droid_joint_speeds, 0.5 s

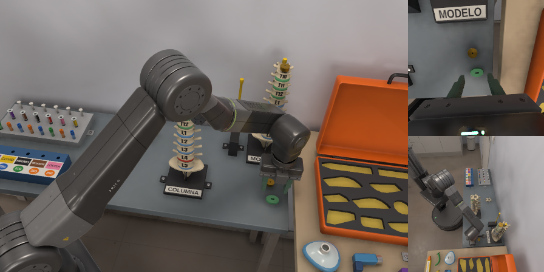R joints 7 60 60 0 59 -50, 681 -146 61, 0 0 -100, 68 -74 0, 53. Torso joints 413. Base. Camera 110 -445 903, 47 50 -72, 75 -66 3

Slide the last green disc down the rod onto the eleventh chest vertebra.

[0.00, 0.03, -0.03, 0.00, 0.01, -0.01, 0.52, 0.000, 0.000, 0.000, 0.000]
